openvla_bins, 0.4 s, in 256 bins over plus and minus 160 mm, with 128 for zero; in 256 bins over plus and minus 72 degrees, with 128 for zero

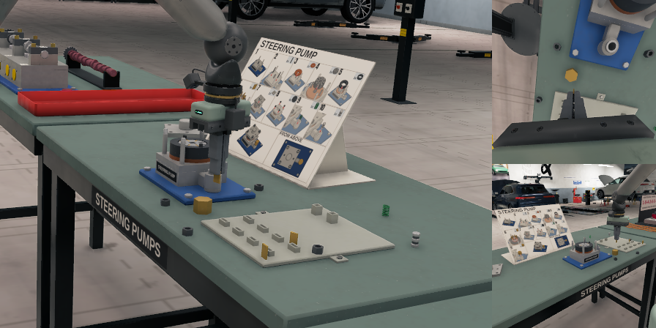R -52 5 1456, -7 96 25, 67 -14 73, 1. Base. Camera 460, 7 -96 -25

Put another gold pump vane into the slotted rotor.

116 90 193 129 106 122 1 128 128 128
